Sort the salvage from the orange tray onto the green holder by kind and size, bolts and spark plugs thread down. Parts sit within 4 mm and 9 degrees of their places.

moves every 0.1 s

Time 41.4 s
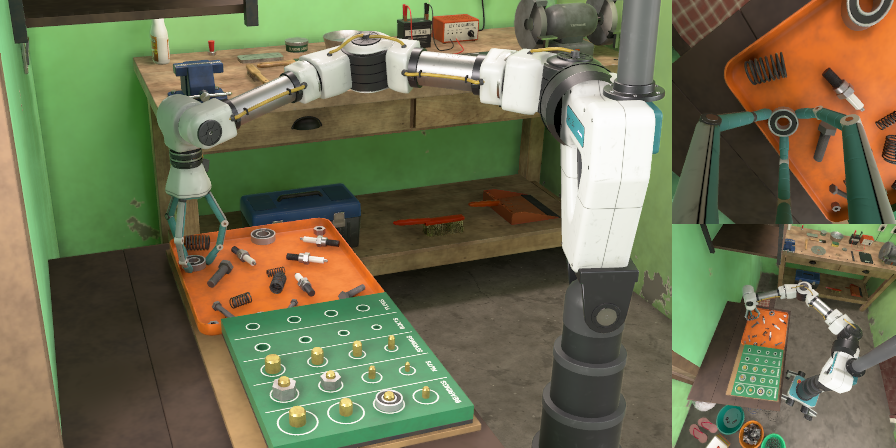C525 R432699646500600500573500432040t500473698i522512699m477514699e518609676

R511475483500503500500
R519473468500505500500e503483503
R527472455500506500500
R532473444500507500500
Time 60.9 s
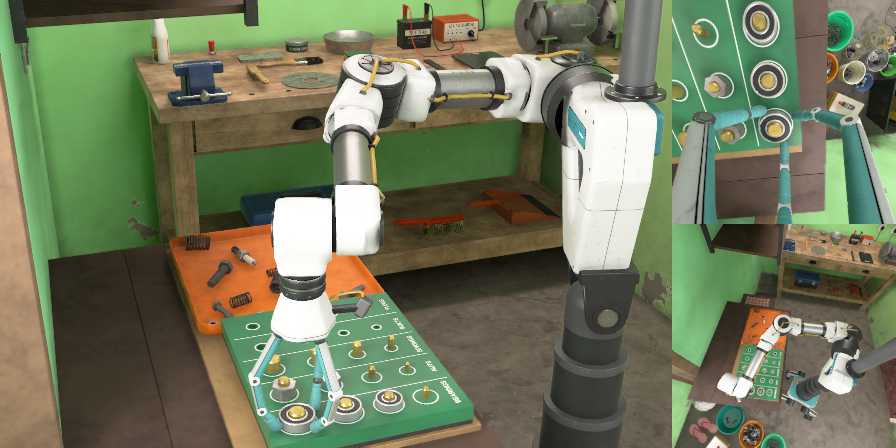C525 R490693509500600499468499405054t500461699i519511696m466521700e515601596

Rt500495500i517510503
Ri512507502m498500499
Ri506503501m501499499
Rm501499500
hold
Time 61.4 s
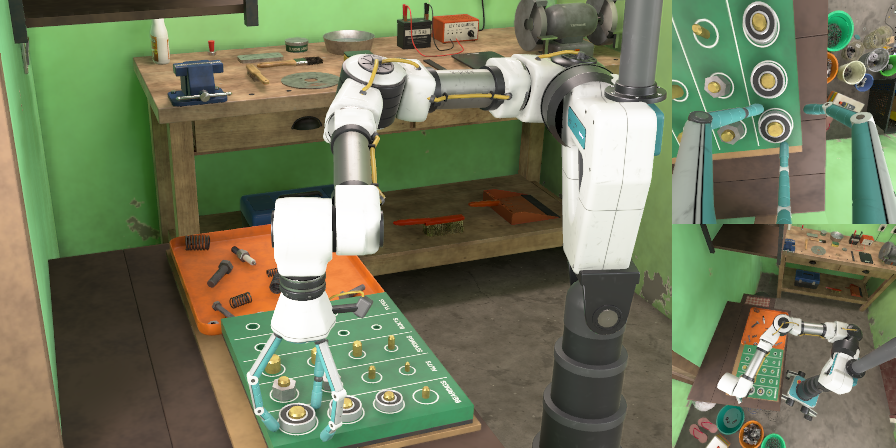C525 R490693509500600499468499405071t500458699i536520699m463522699e515601596

hold
R501489500
R501481501
R499478505500503500500
R498482512501508500500e498487509
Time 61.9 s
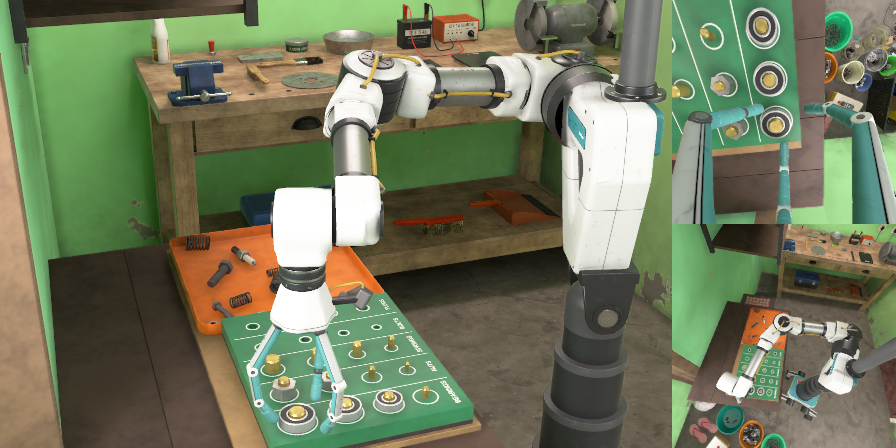C525 R490689509500600499468499405071t500458699i536520699m463521700e515599597

R496486522500514500500e495485520
R493488532500519500500t500502501i498499501m502498500e492485529
R491490542500523500500t500508501i493496501m507496500e490486538
R489491547500524499500t500512500i490494500m510494500e491486542
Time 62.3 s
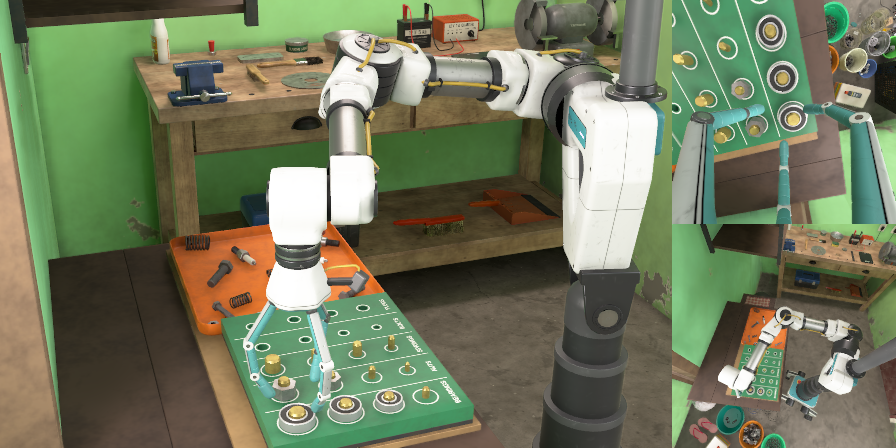C525 R488685518500600500451499413065t500461700i533519700m466520700e513594605

R488493551500525499500t500502499i497499499m503499499
R488495552500525500500t500507498i491495498m509495498
R488497554500525500500t500504500i497499500m504498500
R488498554501524500500t500504500i495497500m505497500e497491545
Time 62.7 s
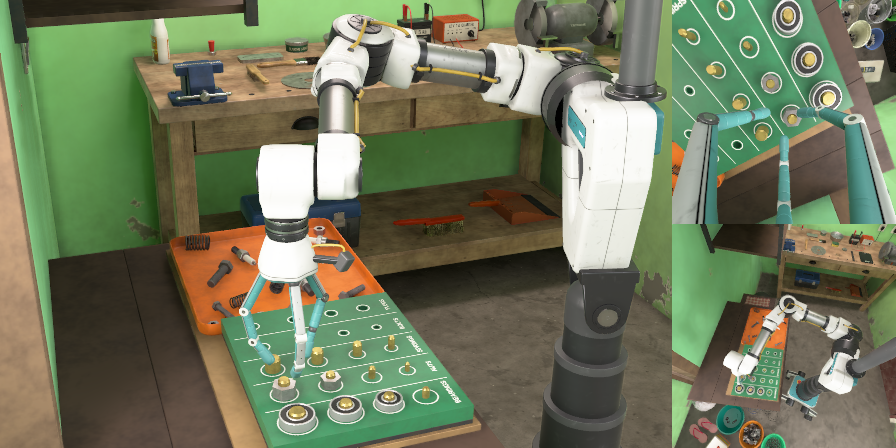C525 R484683534500600499429499429044t500471698i524514699m475514698e511589620

R487499555501524499500t500499501i501501501m499500501e499491544
R487501555501524499500t500500501e501491543
R487502555500525500500
R487502555500525500500t500501500i501500500
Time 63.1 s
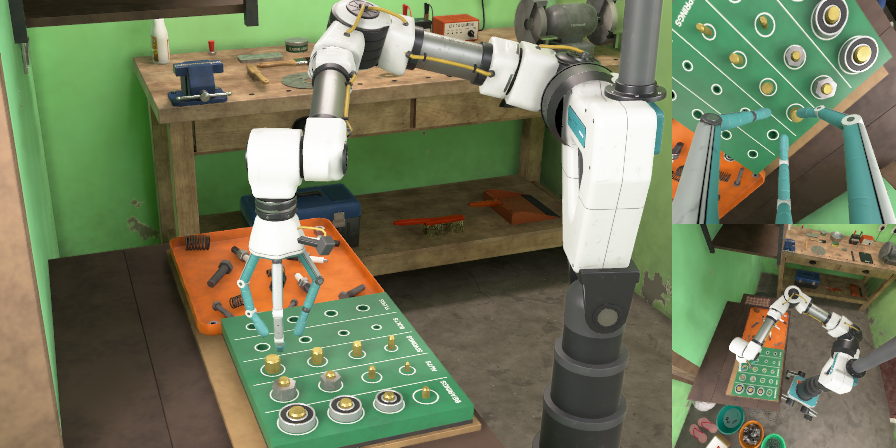C525 R479684552500600500413500451045t500471700i525515699m475514699e511586635

R487503554500525500500
R487504554500524500500e506497541
R487506553501524500500
R487506553501524500500
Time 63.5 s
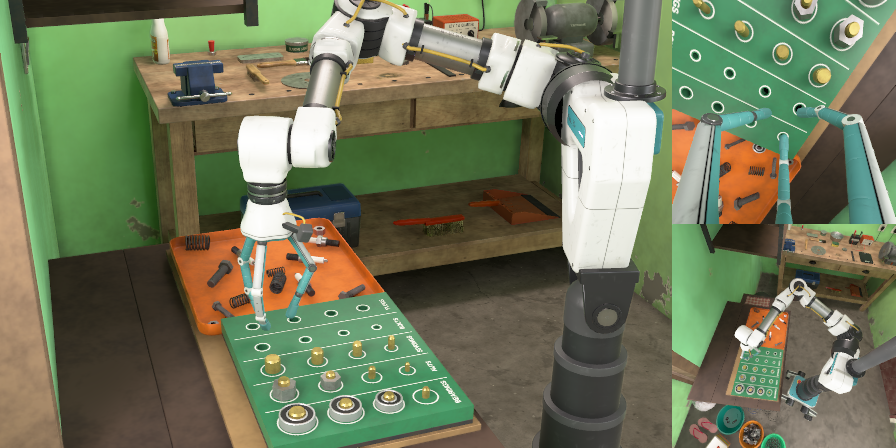C525 R474685570500600499403500476045t500471700i525514699m475514699e513585649

R488508551501525500500
R488509550500525500500
R489511547500525500500e508503530
R490512543500524500500
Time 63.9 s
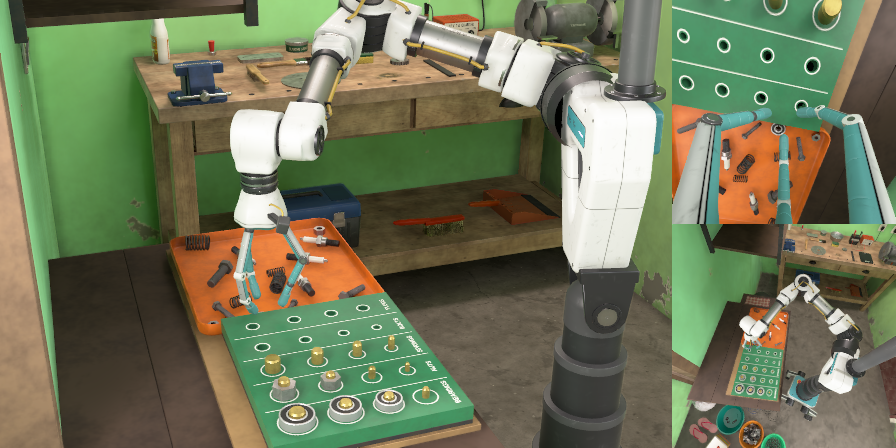C525 R470688586500600500400500504045t500471700i525514699m475514699e516586661

R492512535501521500500
R494511526501517500500
R497507516501511500500
R499503507
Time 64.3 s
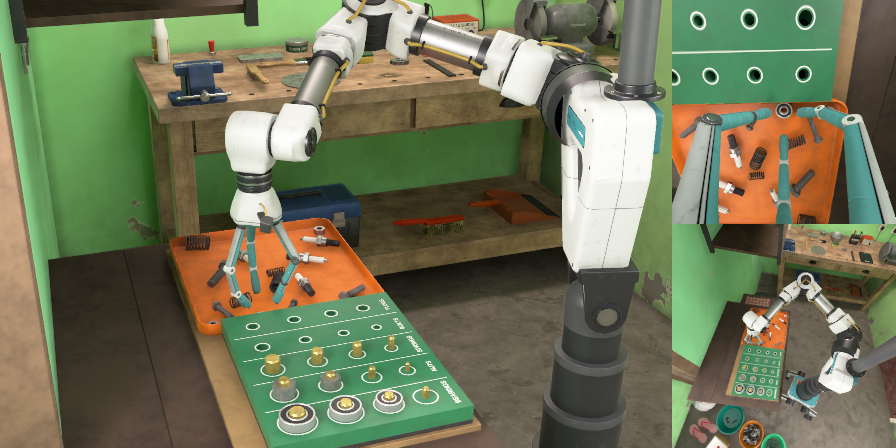C525 R468692597500600500403500524045t500471700i525514699m475514699e517587667

hold
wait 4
R501499498
hold
hold
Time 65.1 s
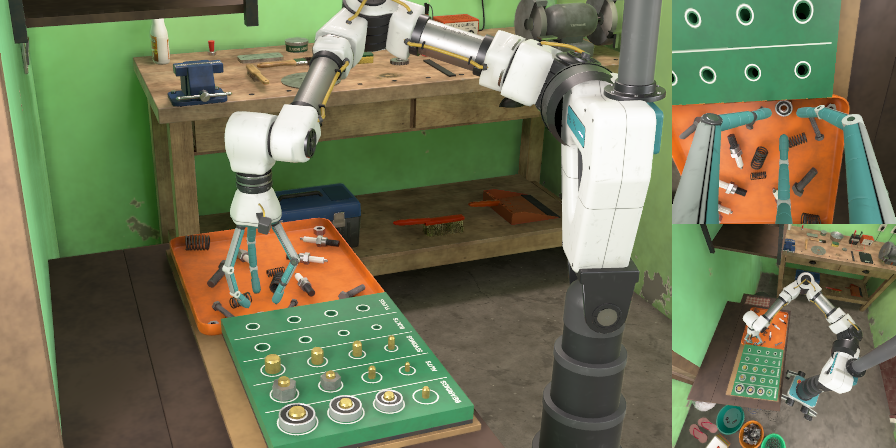C525 R468692597500600500403500526045t500471700i525514699m475514699e517587667

R501504498
R501510497
R501517498
R501520498
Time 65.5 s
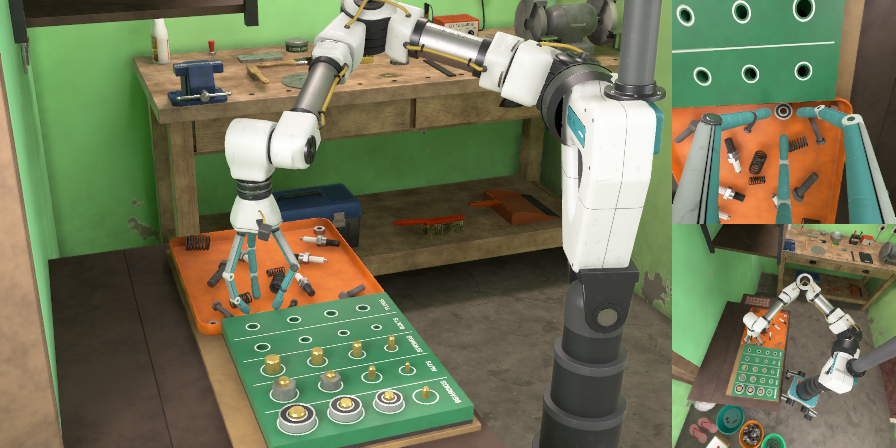C525 R468696597500600501403500526045t500471700i525514699m475514699e517588666

R501518499
R502514499
R501507499
hold
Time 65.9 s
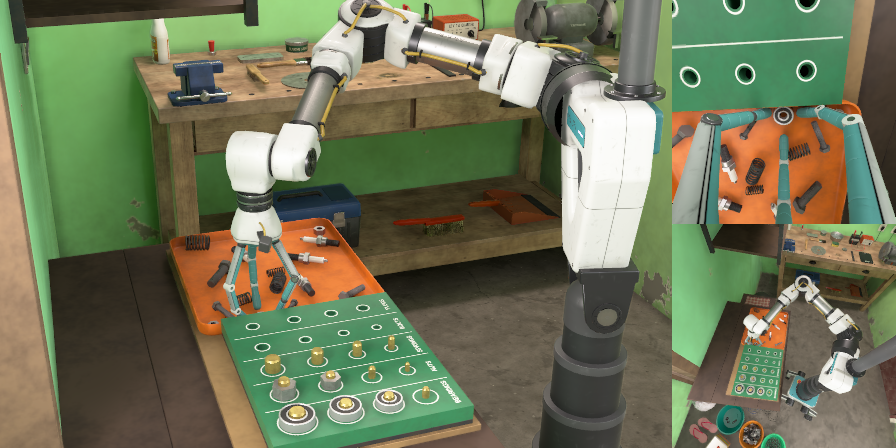C525 R468701597500600500403500526045t500471700i525514699m475514699e516591666

hold
Rt500503500i498499500m502499500
Rt500505500i493496500m507496500
Rt500505500i492495500m509495500
Rt500505500i496498500m504498500
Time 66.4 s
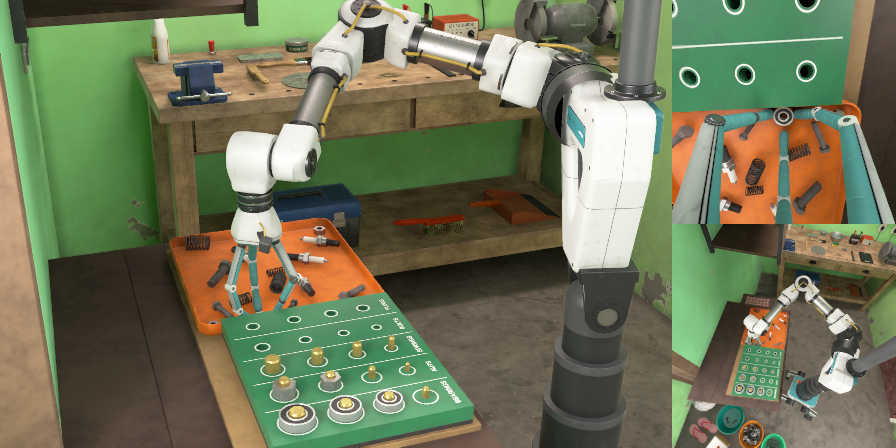C525 R468701597500600500403500526032t500476700i520512700m482510699e516591666

Rt500502500
R501500499t500506498i493495498m506497498
Rt500511496i486491495m513493495
Rt500513495i482488493m515491494
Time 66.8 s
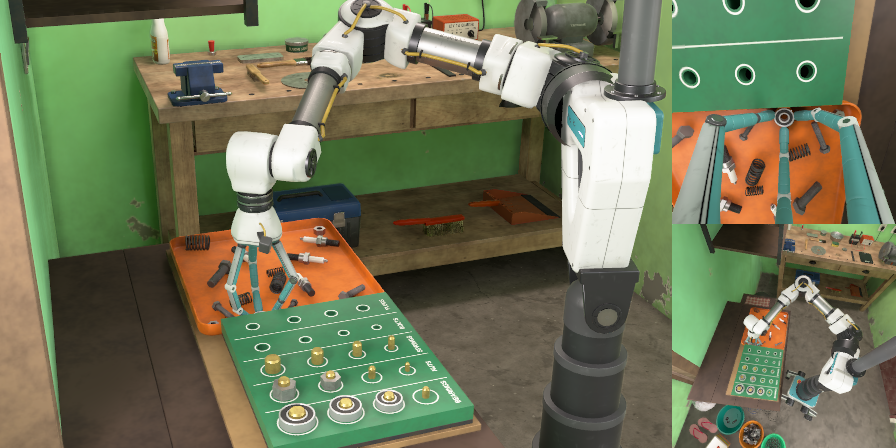C525 R468701597500600500403500526024t500479699i518513699m489506697e516592666

Rt500512496i484487494
Rt500513497i484485494m509495497
Rt500509498i490488496m504499499
hold
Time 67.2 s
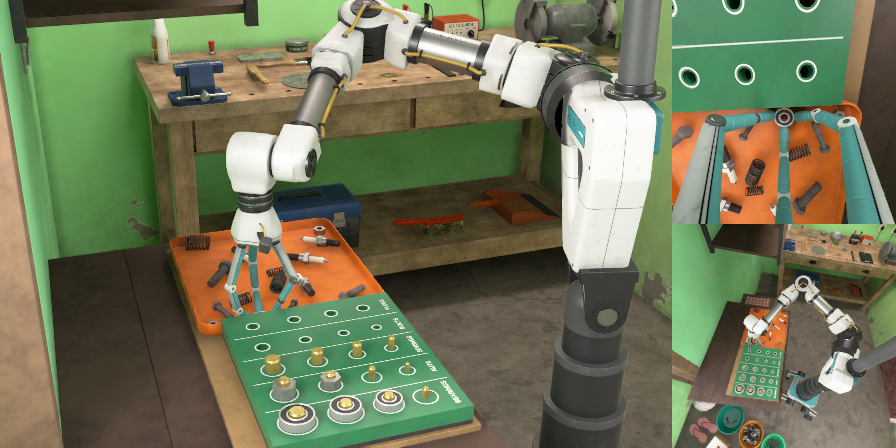C525 R468701597500600500403500526024t500478699i517513699m490506697e516592666

Rt500509498i490487496m504499499
hold
hold
R501492499e502494501
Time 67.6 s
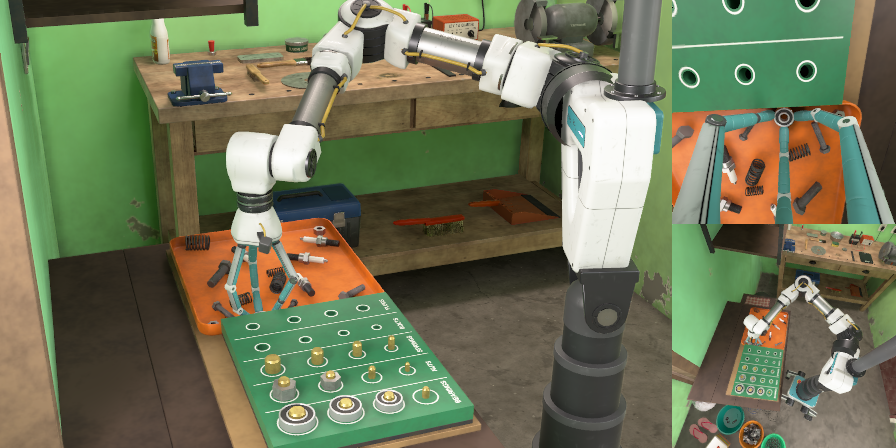C525 R468701597500600500403500526024t500478699i518512699m490506697e516592666

R502485499i491487496
R503476496
R507470492500499500500
R517465482500497500500
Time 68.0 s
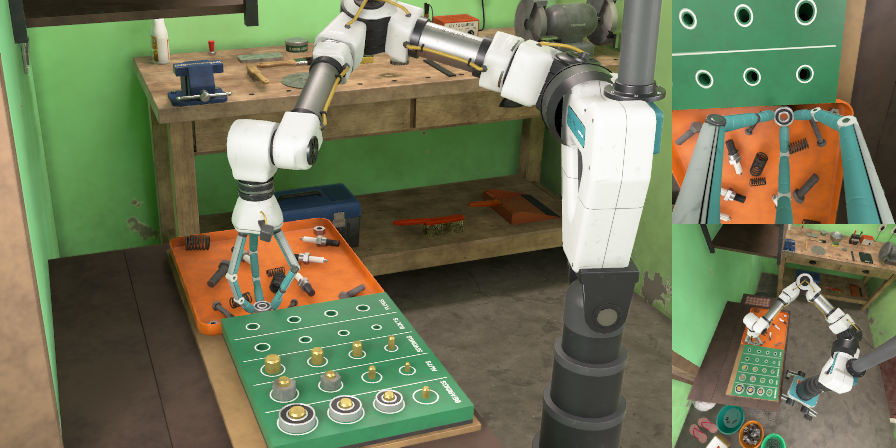C525 R469694595500600500403500525024t500478699i519512699m490506697e517588666

R528462471500496500500
R538465460500495500500i490487496e502477486
R543471455500495500500e501476480
R546479452500495500500e498481474
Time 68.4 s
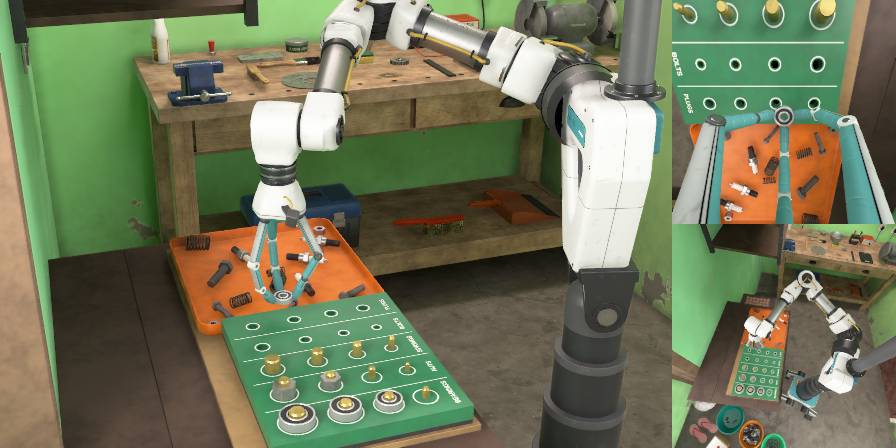C525 R480684584500600500402500520024t500478699i519511699m491506697e518581662

R548484450500495500500i489487495m503500499e497485472
R549488449500495499500e496488469
R549491449500495499500
R549494449500495499500
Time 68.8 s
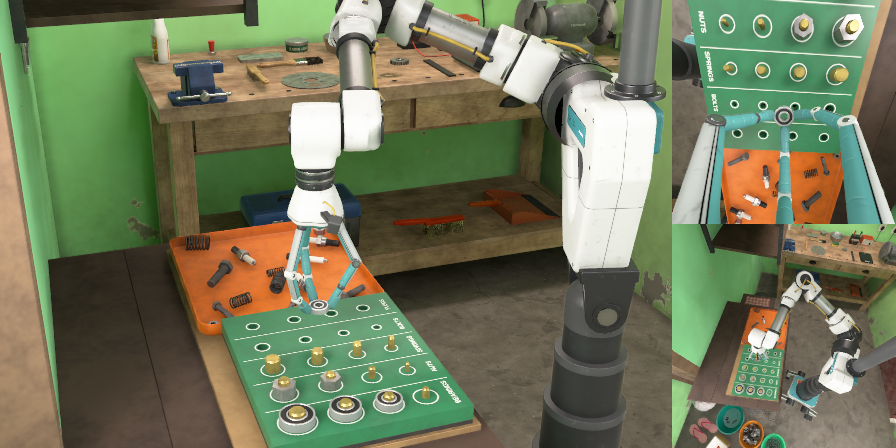C525 R495680568500600500401500515024t500478699i520511699m491507696e517575652

R549497449500495499500t500510498i488487495m502499500
R550499449500495500500
R550501449499495500500t500511497i487486494m502498499
R550504449499495500500m503498499e499498453
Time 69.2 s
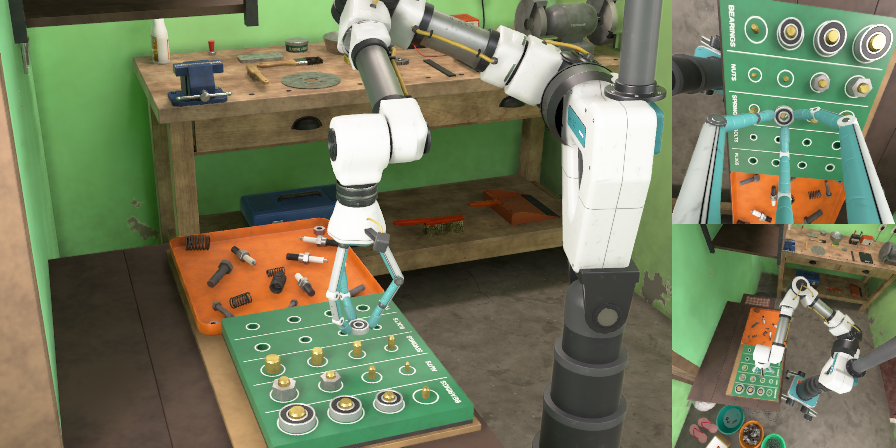C525 R511680552500600500400500509024t500478699i519511699m491506697e515574638

R549506449499495499500t500512497i486486494
R548509449500495499500i486485494m504498499
R547513451500495499500
R541516457500495500500
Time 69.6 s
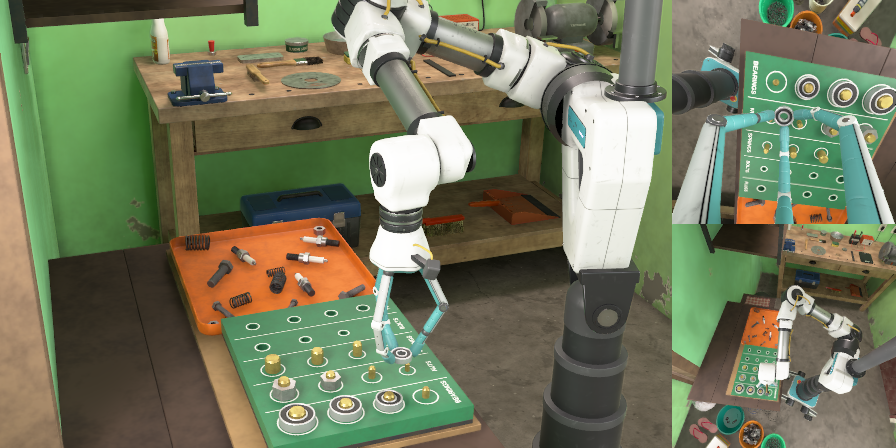C525 R526683536501600501400501504024t500478699i519511699m491506697e516575621

R534517466499496500500
R522513478499497500500
hold
Rm503499499
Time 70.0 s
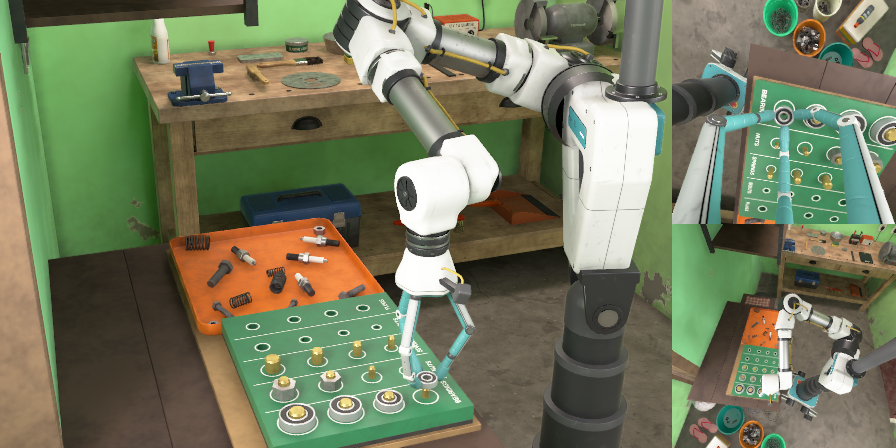C525 R533687529501600500400501500024t500478699i519511699m491506697e516578611

hold
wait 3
R501499501
hold
Ri487485494m502499499
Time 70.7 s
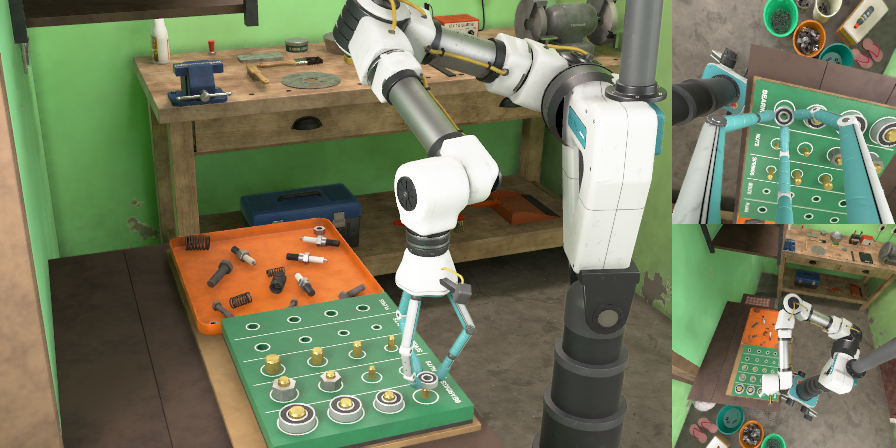C525 R533687529501600500400501500024t500478699i519511699m491506697e516578612

hold
hold
R500502499
R500504499
R500507499t501512496i486485494
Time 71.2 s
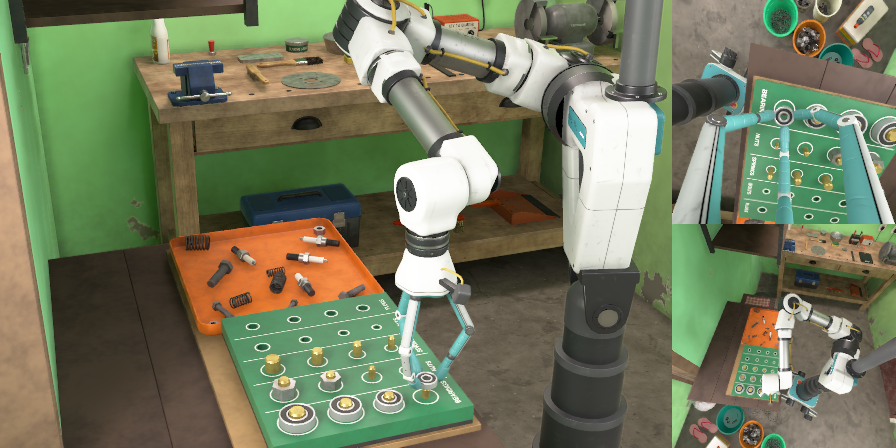C525 R532688529501600500400501500024t500478699i519511699m491506697e516578612

R500508499t501513496
R501508499m503498499
R501508499t501512497
R501509499t501512497i485484494
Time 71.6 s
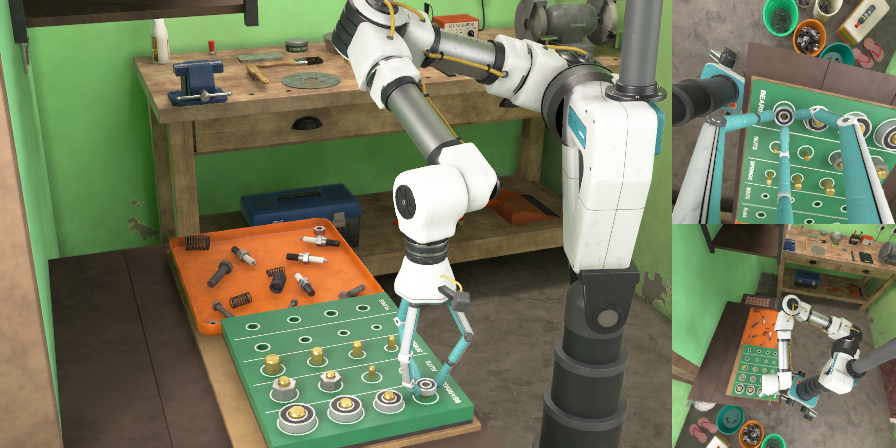C525 R532691529501600500400501500024t500478699i519511699m491506697e516580611

R501509499t501509498i489488496
Rt500503499i496496499m501499500
Rt500499500i501500500m499500500
Ri501501500m499501500
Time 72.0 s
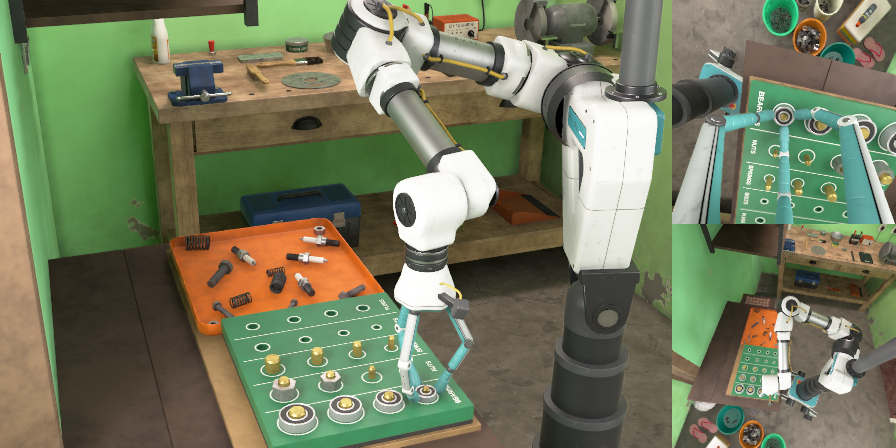C525 R532693529501600500400501500026t500477699i520512700m490506697e515581610

Rt500499500i502501500m498502500
Rt500498500i502501500m498502500
Rt500494500i505502500m493504501
Rt500493500i507504500m488506502
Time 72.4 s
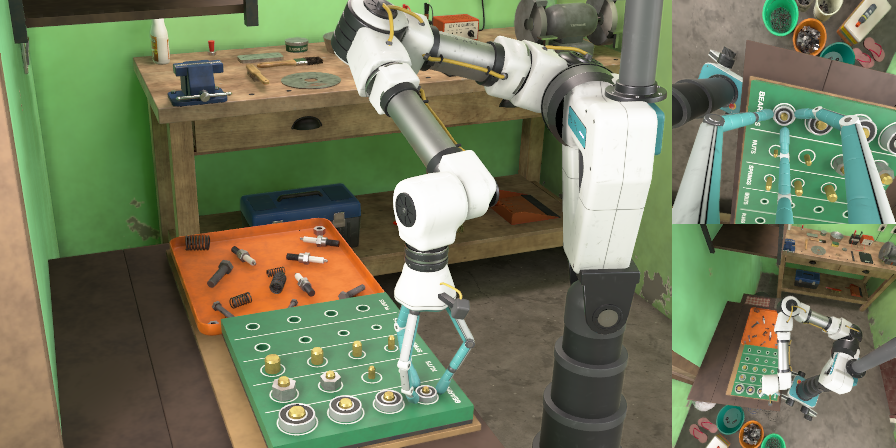C525 R532693529501600500400501500033t500473699i523513700m487509697e515581610

Rt500496500i507504500m488506502
Ri503502500m492504501
hold
Ri499499500m498501500
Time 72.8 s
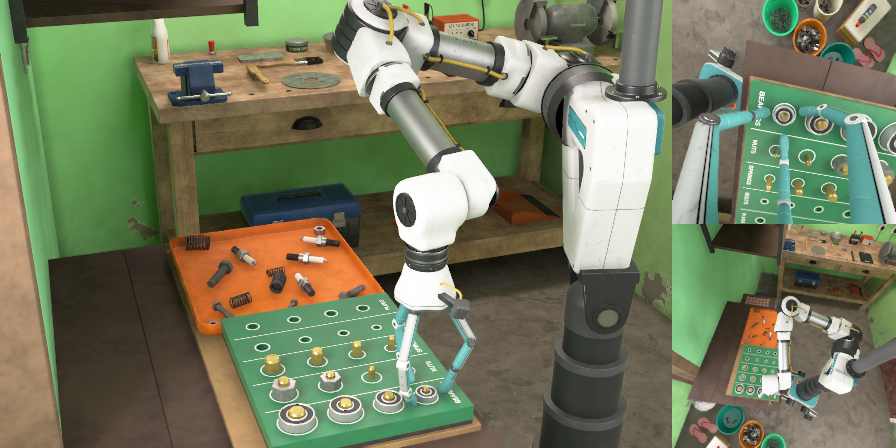C525 R532693529501600500400501500049t500469699i528516700m474515699e515581610

hold
hold
R501490500e503492499
R500481501e503488505
R497478510i499500500
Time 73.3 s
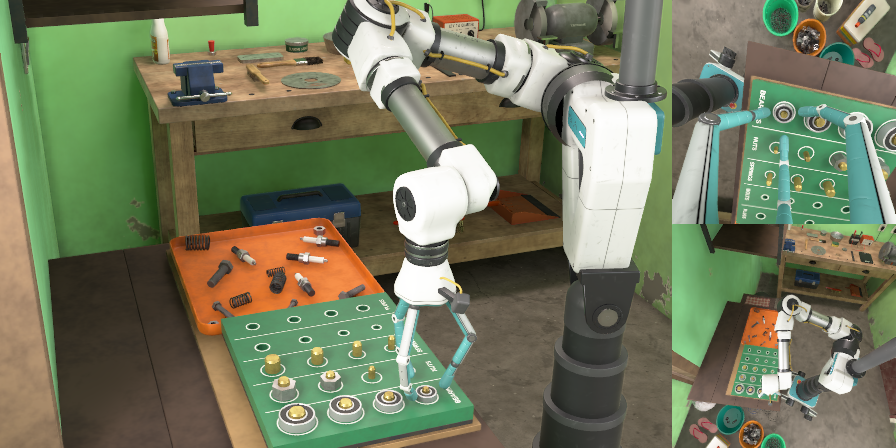C525 R532690529501600500400501500049t500469699i528516700m474515699e516579611

R494482522
R489487540501499500500
R484489554t500502500i498498500m502499500
R481491564501498500500t500508500i493496500m507496500e499489564
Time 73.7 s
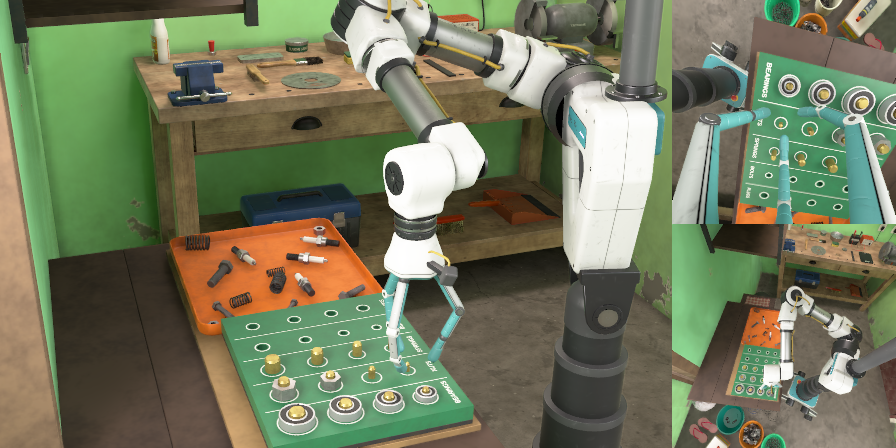C525 R528686541501600500400501499046t500471699i526515700m475515699e515575622

R480493568500498500500t500512500i490494500m510494500e502491570
R480495569500498500500t500512500i490494500m510494500e506492571
R481496569500498500500t500501500i498499500m501499500
R480498569501498500500t500505499i493496498m506496498
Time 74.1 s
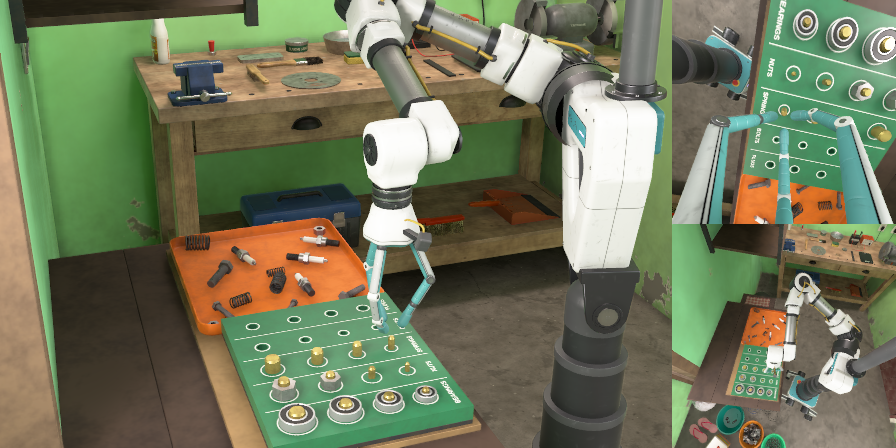C525 R521684564501600499400501497025t500481699i517510699m484509699e516573644

R480499569501498500500t500502500i498499500m501499500
R480500568t500504500i496498500m503498500e520503568
R480500568501498501500t500499501i501500501m499501501e524504567
R481500568t500505498i493496498m507496498e528505565
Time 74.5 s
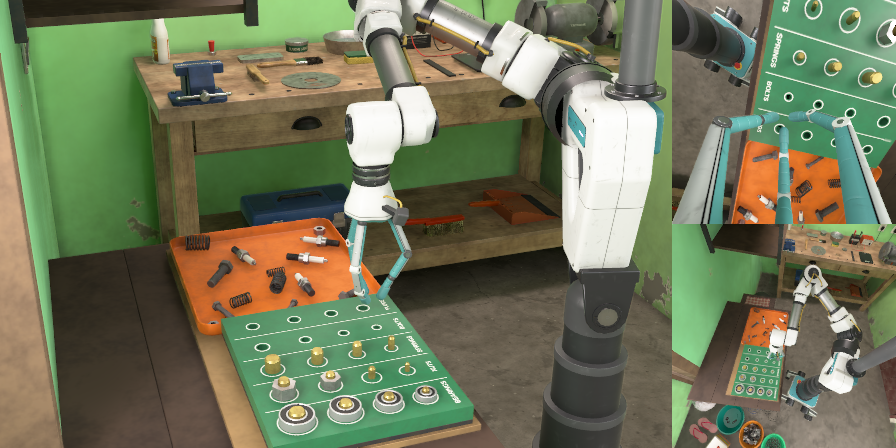C525 R514684586500600499400500495018t500484699i513507699m487508699e522573667

R480501568501498500500t500502500i499499500m501500500e531506564
R480502569501498500500t500503499i497498499m502499499
R480502569t500506498i492496497m507496497
R480502568501498500500t500501500i499499500m501499500
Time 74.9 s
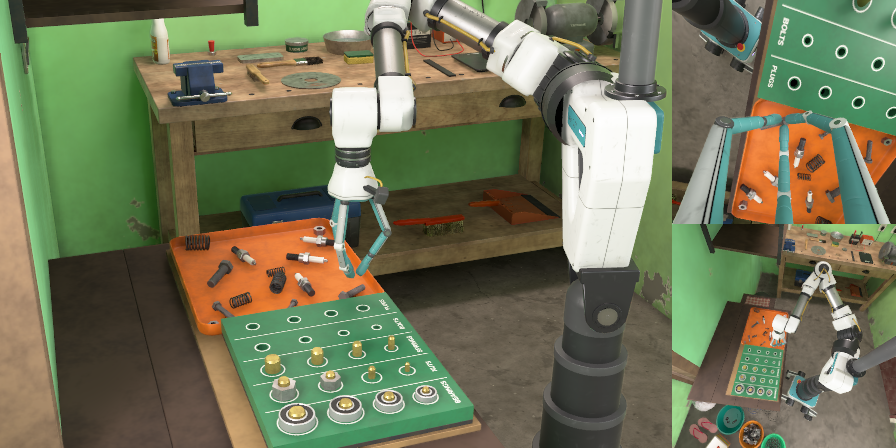C525 R508685609501600499400501493003t500491697i506503697m493504696e533576687

R480503568t500503499i495497498m505497499e538515550
R480504568501498501500t500495502i506504503m495503503e539518547
R479504568e540527547
R480504568501498501500e540531544
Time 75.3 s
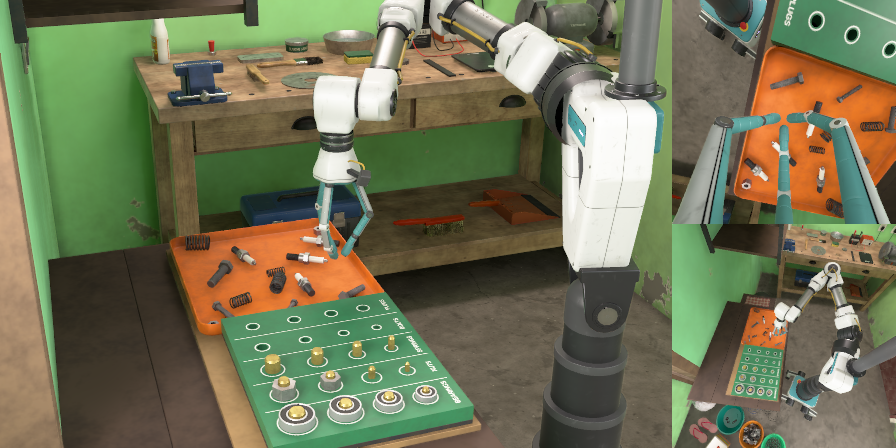C525 R501686631500600499400500491012t500487699i511506699m489506699e545582703

R480505569e538528537
R480506569501498500500e536528532
R479506568e534528528
R480507568501498500500e530526523
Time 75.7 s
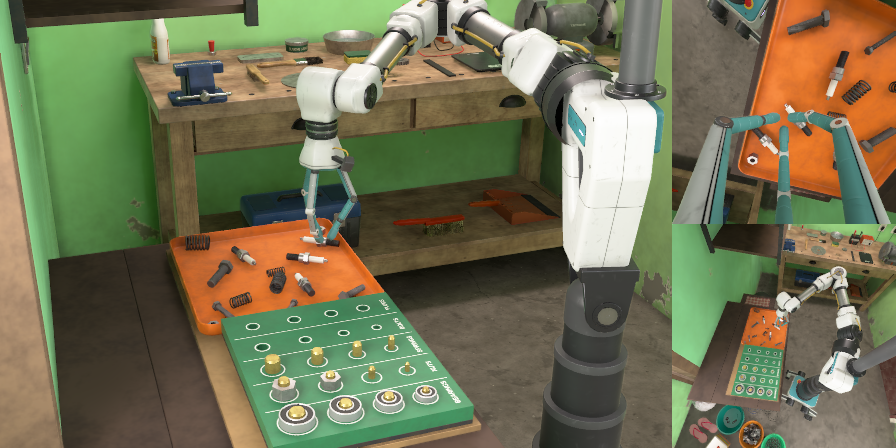C525 R494689653500600499401500489014t500486699i511507700m489507699e557591714

R480508568e526521518
R480509568501498500500e522516514
R481510566501498501500e519512511
R483511559
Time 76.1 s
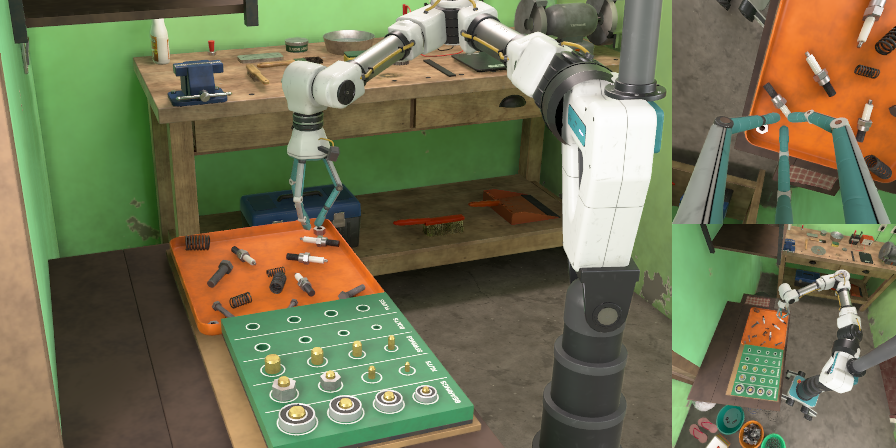C525 R487692675501600500401501487014t500486699i511507700m489507699e564597719

R486511548
R491507531501499501500
R496504515
hold
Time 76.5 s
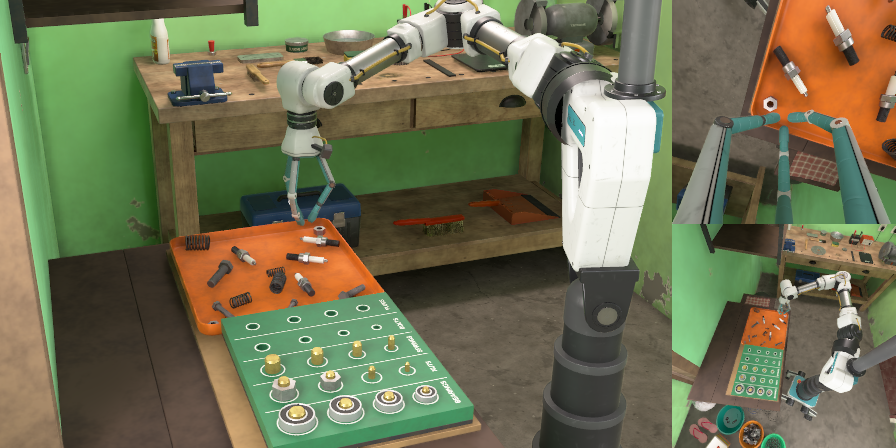C525 R484695685500600500401500486014t500486699i511507700m489507699e567599720

hold
R501498499500500500500
hold
hold
hold
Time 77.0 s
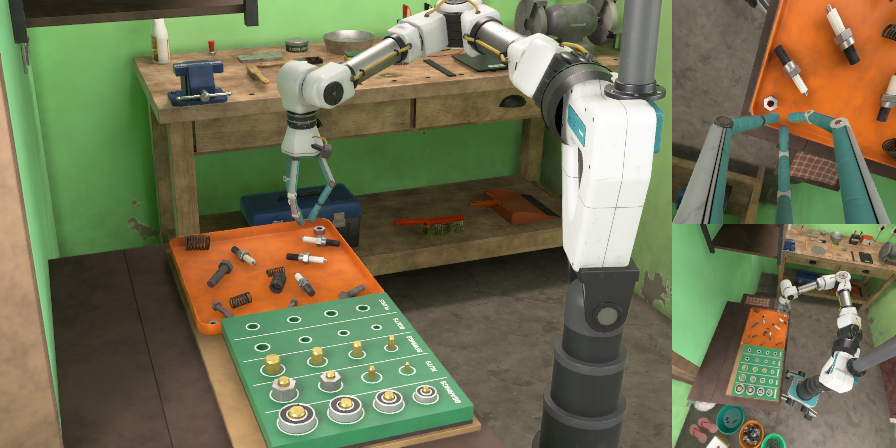C525 R484695686500600500401500486014t500486699i511507700m489507699e567599720

hold
hold
R501498498
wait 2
R510502494
R518506492e513512507
R518509492e511513506
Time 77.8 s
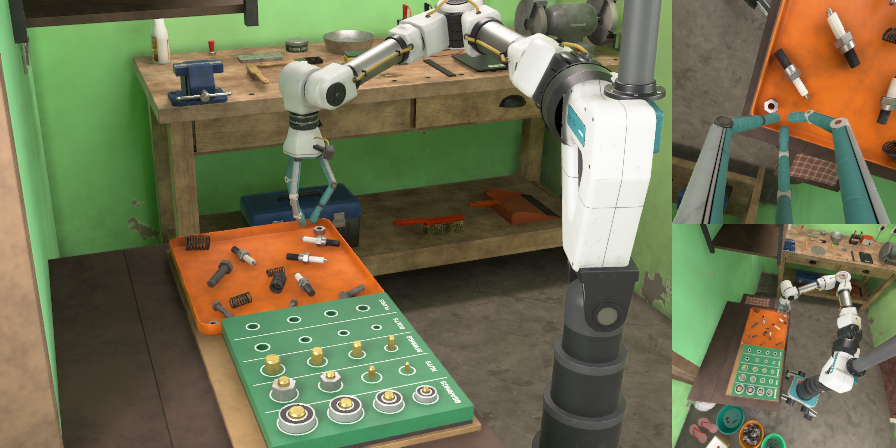C525 R486696684500600500401500486014t500486699i511507700m489507699e568600721

R512509495
R505507497
R501506498
R499503497
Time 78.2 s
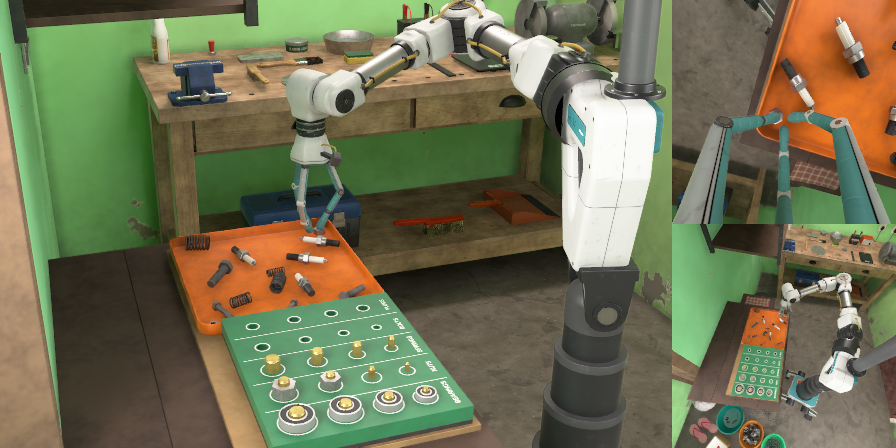C525 R489698683500600500401500486014t500486699i511507700m489507699e569602722

R497501495
R495500492
R494500491
R494499491
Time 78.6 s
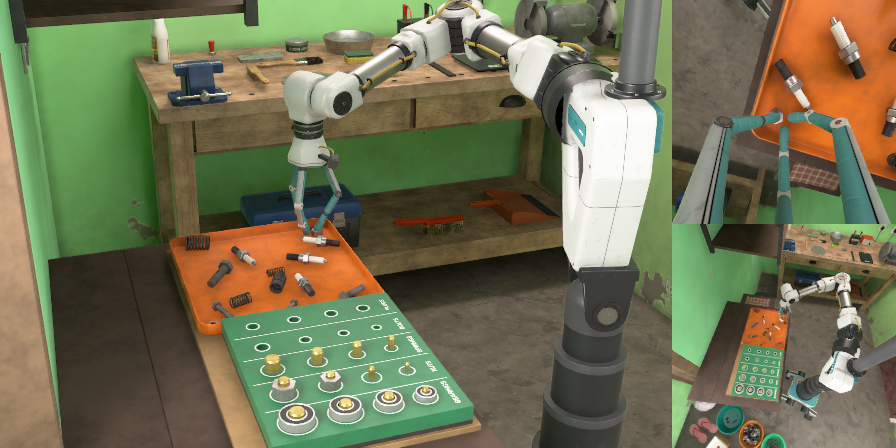C525 R487699682500600500401500486014t500487699i511507700m489507699e567602721

R495498492
R497492494t500500501
R498486496
R500486497
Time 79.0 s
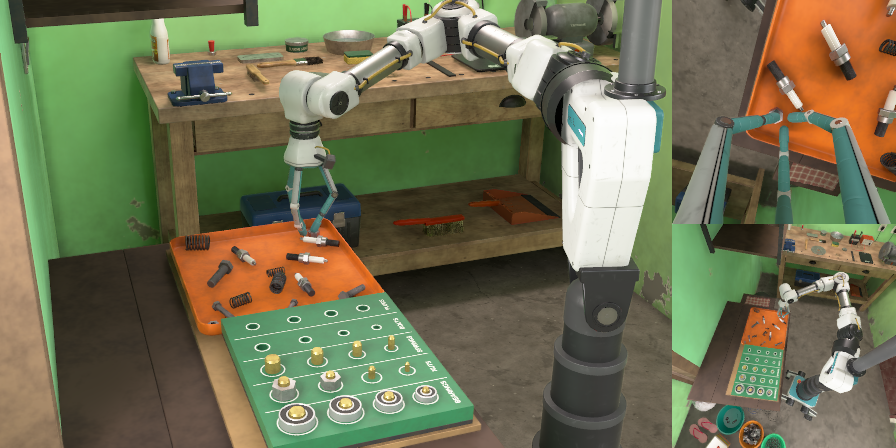C525 R486698680500600500401500486014t500486700i511507700m489507699e565601720

R501490498
hold
Rt500500499
hold
hold
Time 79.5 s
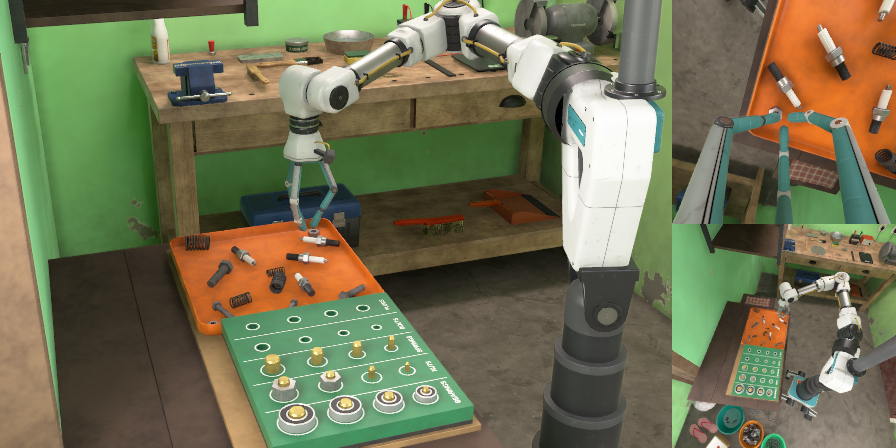C525 R486695680500600500401500486013t500487699i511507700m489507699e566601720

R501497499500496500500t500495500i505502500m495503500
R502496500500491500500t500491500i508504500m492505500
R504495500500485500500m493504500
R507495501500480500500
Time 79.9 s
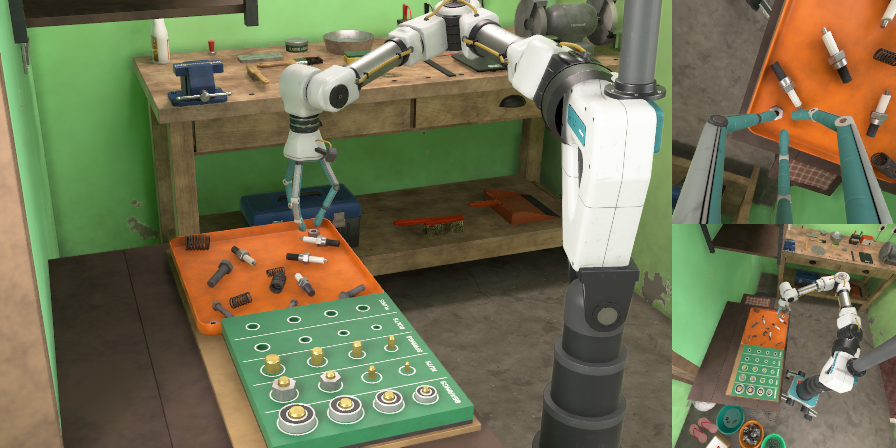C525 R486695680500600500402500479029t500478699i518510700m482511699e566601720

R508495501500476500500
R508496501501475500500
R507497501501477500500
R505499500500481500500e505500502
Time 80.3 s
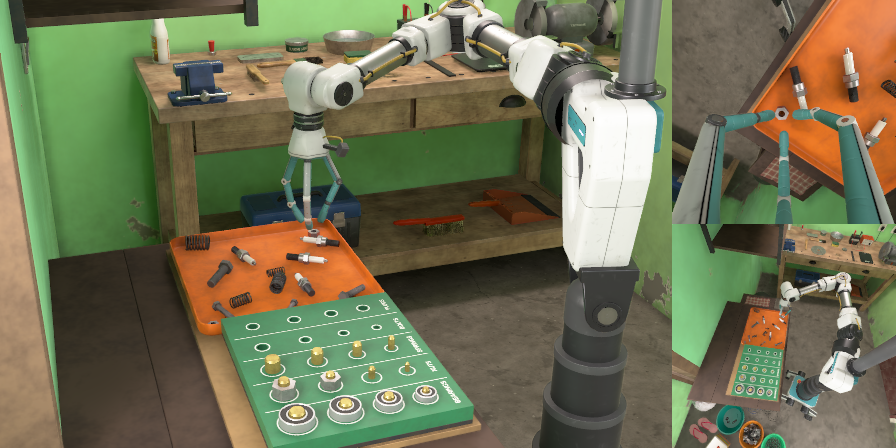C525 R488694681500600500411500454032t500478699i519511700m481511700e568602721

R504499499500488500500e503499501
R502499499
hold
R501499499500499500500
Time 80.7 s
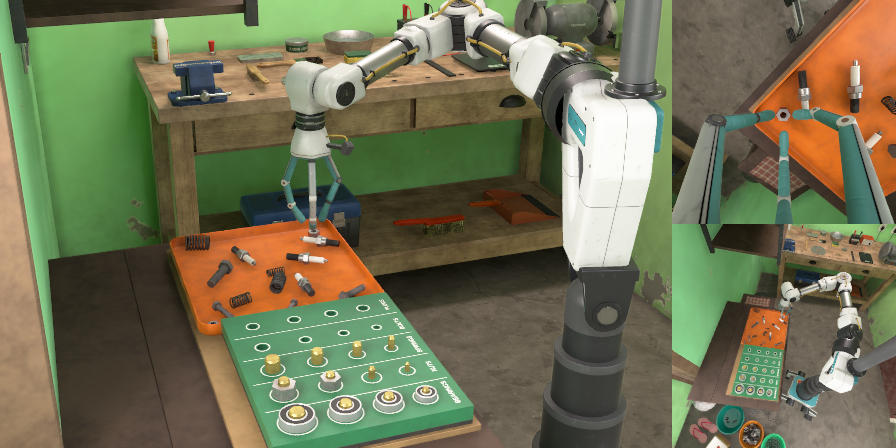C525 R489694681500600500417500445032t500478699i519511700m481511700e569601721

hold
hold
hold
R501504499500502500500
R501509499500503500500
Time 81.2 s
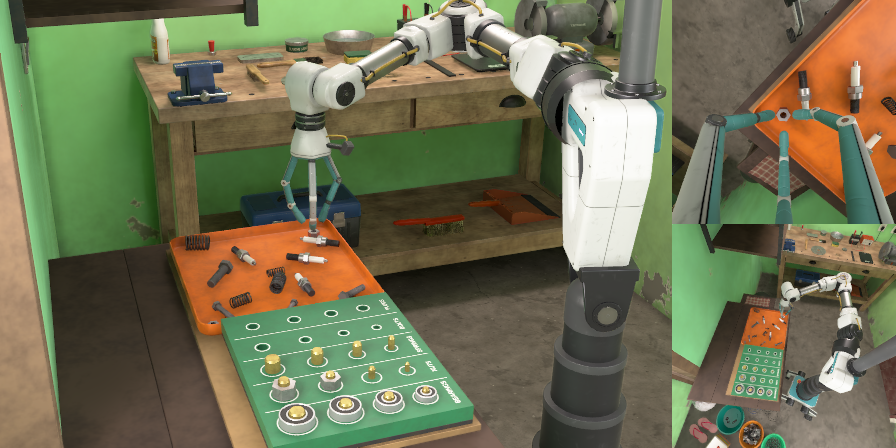C525 R489694681500600500417500445032t500478699i519511700m481511700e569601722

R501513499
R501514499
R501512499
R501510499
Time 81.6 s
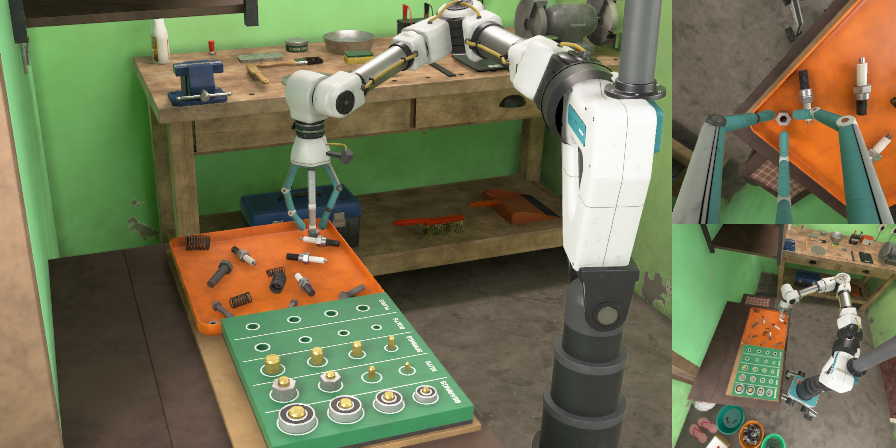C525 R489699681500600500415500447032t500478699i519511700m481511700e568603721

hold
R501502499
hold
Rt500502500i497498500m502499500
Rt500504500i495497500m504497500
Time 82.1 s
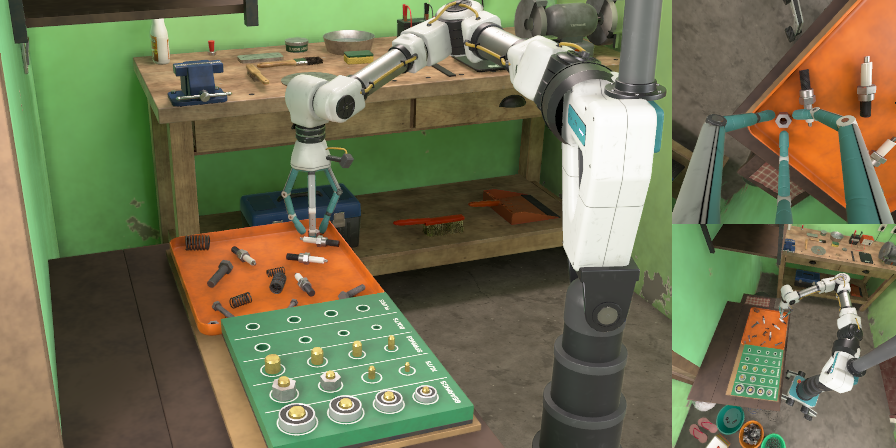C525 R489701681500600500415500447031t500478699i519511700m481511699e568603721

Rt500504500
Rt500504500i495497500m504497500
Rt500504500i495497500m504498500
Rt500499500i499500500m504498500
